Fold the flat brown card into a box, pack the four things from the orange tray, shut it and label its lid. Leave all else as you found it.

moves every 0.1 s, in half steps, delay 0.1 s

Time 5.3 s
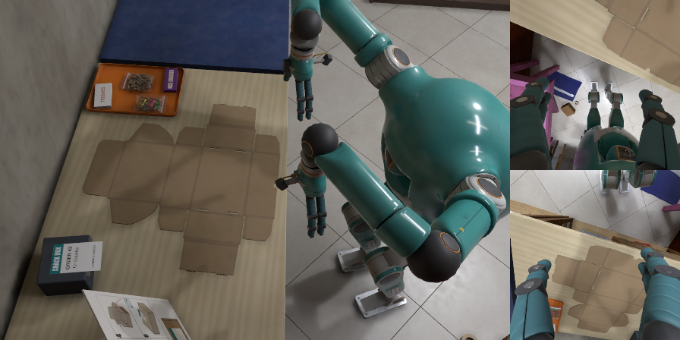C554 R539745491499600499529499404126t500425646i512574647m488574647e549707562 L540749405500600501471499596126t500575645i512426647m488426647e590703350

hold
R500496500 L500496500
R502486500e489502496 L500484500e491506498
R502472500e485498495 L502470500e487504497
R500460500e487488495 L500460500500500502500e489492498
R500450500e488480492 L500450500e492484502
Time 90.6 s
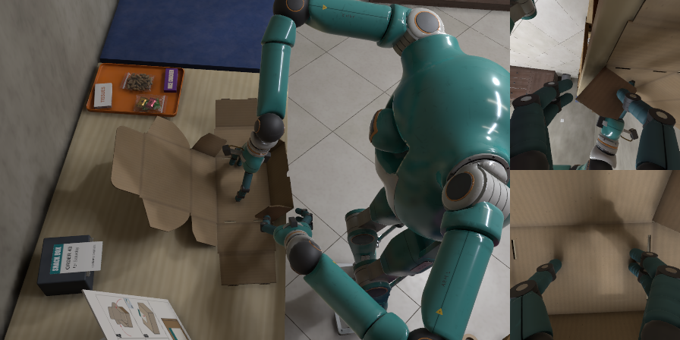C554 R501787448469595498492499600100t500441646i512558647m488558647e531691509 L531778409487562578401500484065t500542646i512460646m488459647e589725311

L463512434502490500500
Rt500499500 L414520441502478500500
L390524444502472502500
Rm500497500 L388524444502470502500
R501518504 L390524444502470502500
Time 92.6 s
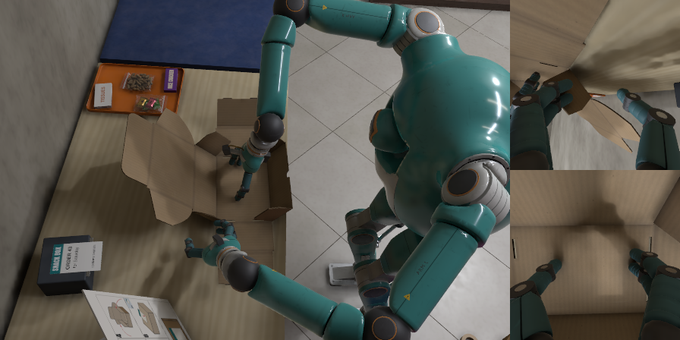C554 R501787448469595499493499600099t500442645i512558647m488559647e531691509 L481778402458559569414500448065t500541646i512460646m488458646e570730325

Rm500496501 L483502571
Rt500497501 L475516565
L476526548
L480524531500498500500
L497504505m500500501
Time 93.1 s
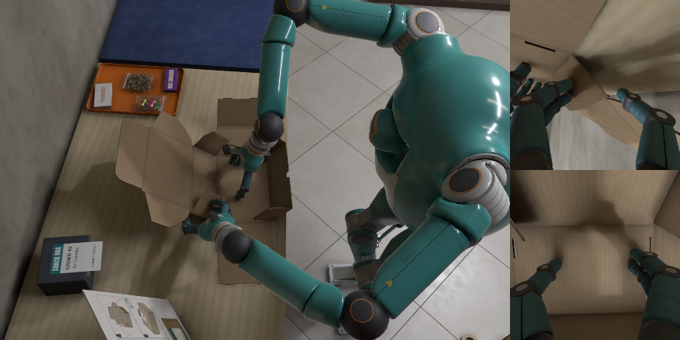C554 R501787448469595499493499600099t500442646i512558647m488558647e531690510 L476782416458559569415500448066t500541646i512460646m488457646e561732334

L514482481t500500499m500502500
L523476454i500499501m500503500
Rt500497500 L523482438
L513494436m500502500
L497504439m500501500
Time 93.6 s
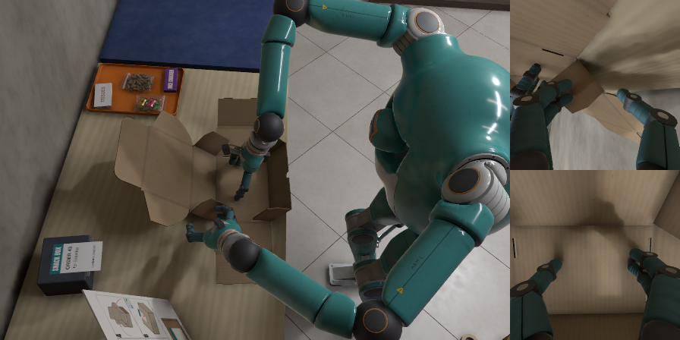C554 R501787448469595499493499600099t500441646i512558647m488558647e531691510 L481777405457559569415500448065t500541645i512459647m488459647e568729325

Rt500496499 L492508432
Rm500497500 L492508424t500500501
L496506444
hold
hold
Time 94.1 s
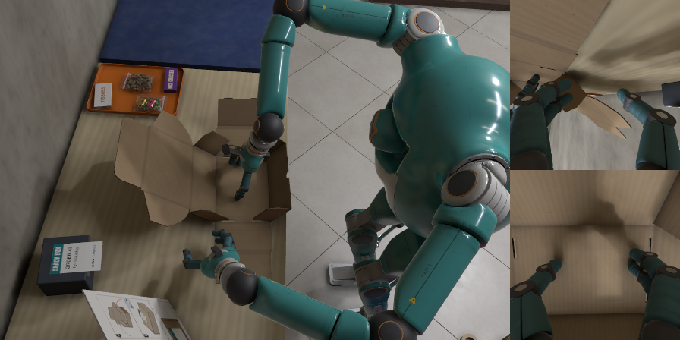C554 R501787448469595499493499600099t500441645i512558647m488557646e531691510 L480779391458559569415500448065t500542646i512459647m488460647e573730322

Rm500498501
L498502500
hold
L498502498
L496504499
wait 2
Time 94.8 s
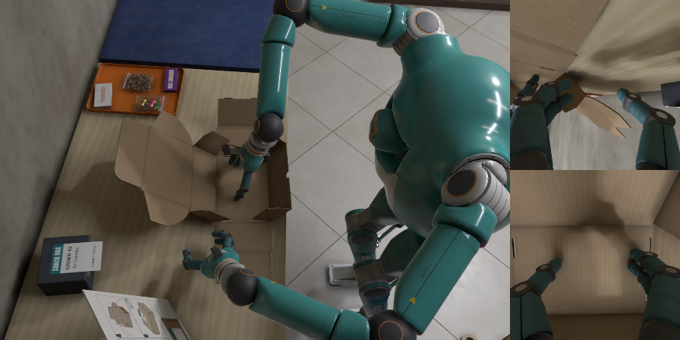C554 R501787448469595499493499600099t500441645i512558647m488557646e531691509 L480779391458559569415500448065t500541646i512459647m488460647e573731323

Rm500499501
hold
L506492490503496487500t500508500i500493500m500492500
Rt500496500 L522472469510484461500t500516500i500484500m500484500
L532458456515470435500t500522500i500477500m500477500
L530464459519462416500t500526499i500475499m500474499
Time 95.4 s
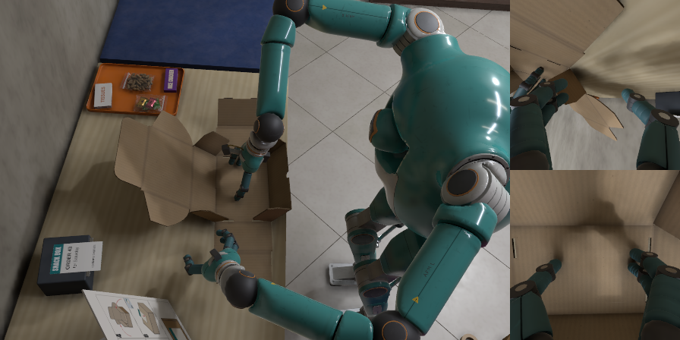C554 R501787448469595499493499600099t500441645i512558647m488558647e531691509 L484774385465564568425525439094t500556646i512445648m488445647e573723320

L526470470523458407500t500517500i500485500m500483500
L526472476524456403500t500508500i500490499m500490499
L529476483524456401500t500505499m500497500
Rm500499500 L534480497522456403500t500502500
Rt500495500 L534488513522456403500t500501500
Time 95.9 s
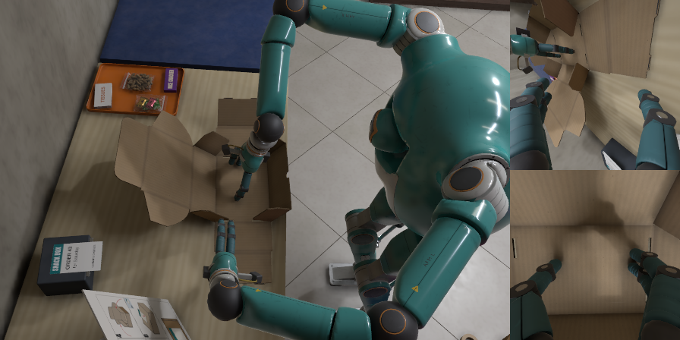C554 R501787448469595499493499600099t500441646i512558647m488558647e531691509 L493766380496565576502576435126t500575646i512426647m488426647e568716322

L530498526524456403500
L526512533524456403500
Rm500500501 L520522535522456403500
L513528534522456403500
L509534533524454403500
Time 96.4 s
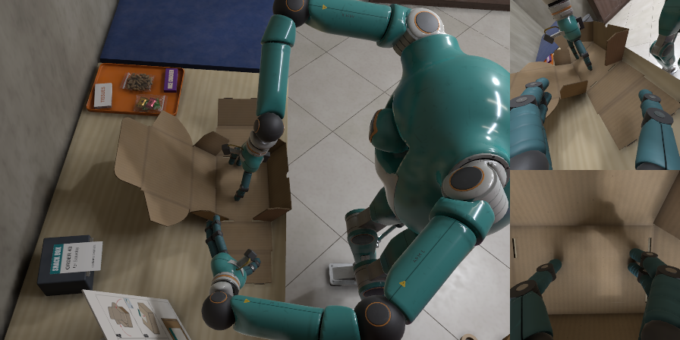C554 R501787448469595499493499600099t500441646i512558647m488558647e531690510 L500769389510542590584545470126t500575646i512426647m488426647e565722326

L504548538522460413500
Rt500495499 L500570549515472437500
L498570549508484463500
L498542529503492485500
L498516509
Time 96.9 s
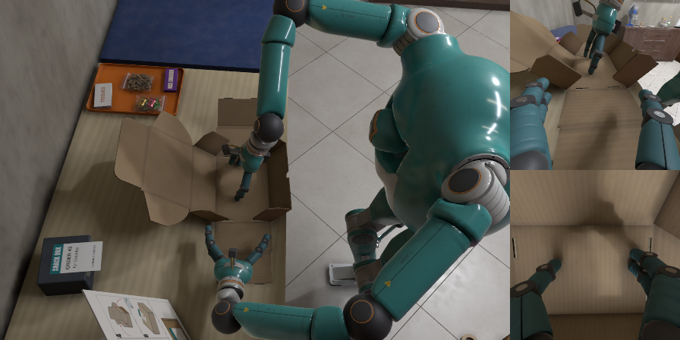C554 R501787448469595499493499600100t500441645i512558647m488558647e531690509 L501783400505526596600500495126t500575646i512426647m488426647e564734332

Rm500501500 L498504502
L498504500500500500500
hold
hold
Lt500501499i500499499m500499499
Lt500508495i500492496m500492496
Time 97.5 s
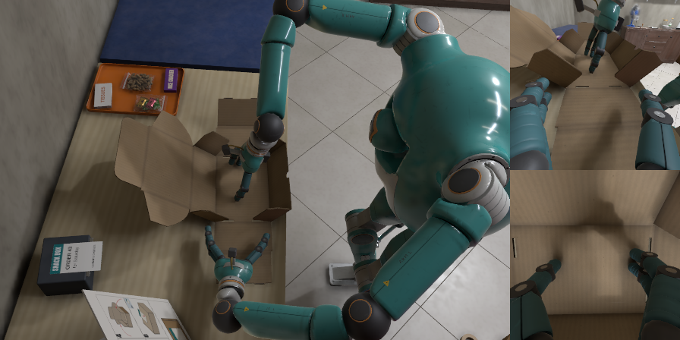C554 R501787448469595499493499600100t500441645i512558647m488558647e531691509 L501783400505526596600500495126t500575646i512426646m488426647e564734332

Rm500501500 Lt500518488i500482490m500482490
Lt500523483i500476485m500476485
Lt500519485i500479486m500479486
Lt500511490
hold
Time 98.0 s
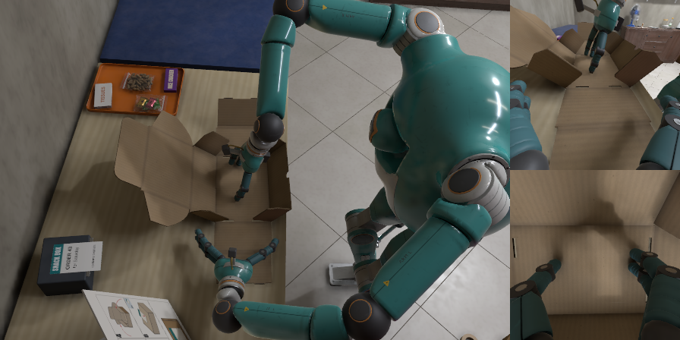C554 R501787448469595499493499600100t500441645i512558647m488558647e531691509 L501783400505526596600500495126t500600627i512399630m488399630e564734332

Rt500496500m500501500
hold
L491506508500504500500
L473516524500510500500
L462520535500512500500
L468518531500510500500
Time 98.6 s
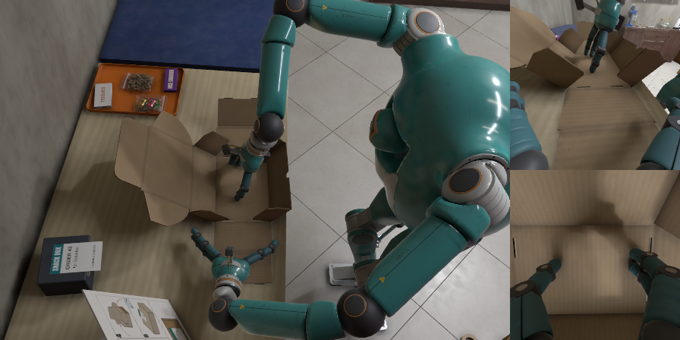C554 R501787448469595499493499600100t500441646i512558647m488558646e531691510 L497785404509526596600500490126t500602626i512398629m488398629e557737343

L474516524500508500500
Rt500496499 L476516522500508500500
L482512530500506498500
L489508545500504498500
L499504543500502500500
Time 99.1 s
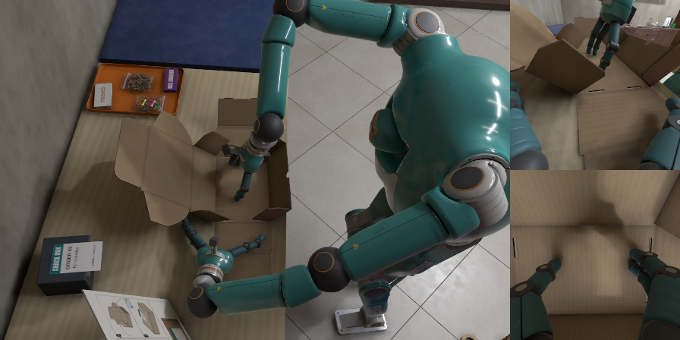C554 R501787448469595499493499600100t500441645i512558647m488558646e531691509 L492788412516526595599500483126t500602626i512398629m488398629e548740364

L518498525500500502500
Rt500497500 L532494505501498504500
L541494499501498504500
L547496502501498504500
L548498506501496506500
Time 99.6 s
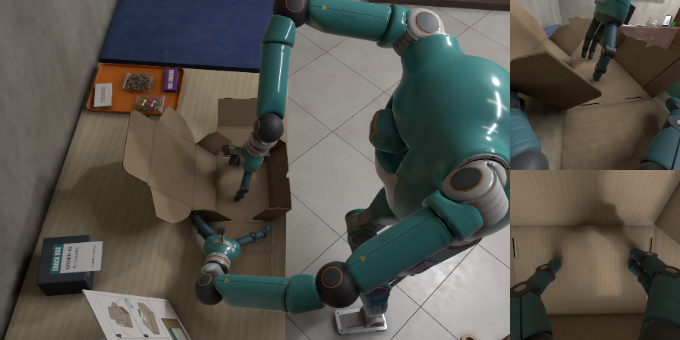C554 R501787448469595499493499600100t500441645i512558647m488558646e531691509 L499787417516526595599502483126t500602626i512396627m488398629e556738345

L541500508502494508500i500502502
L529500510502492508500i500503503
Rm500500501 L515500513501488506500i500505503
L507500515501486504500i500506504
L501500516500484502500
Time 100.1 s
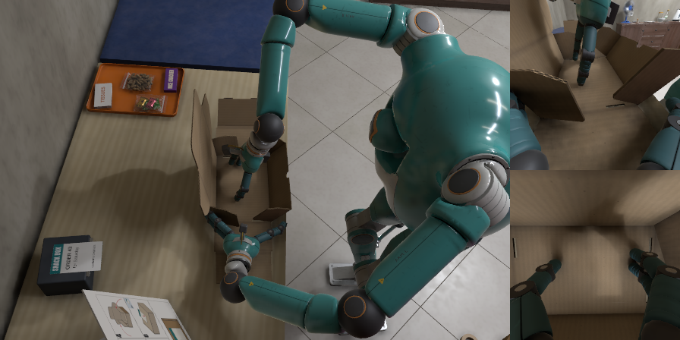C554 R501787448469595499493499600100t500441645i512558647m488558647e531691509 L506787419505526597599508492126t500602626i512398628m488398629e565738334

L501502516500486500500
Rt500496501m500499500 L501500516500488500500
L498500511499494496500
L493500508500500492500i500499499
Rt500496500 L487502505499502488500
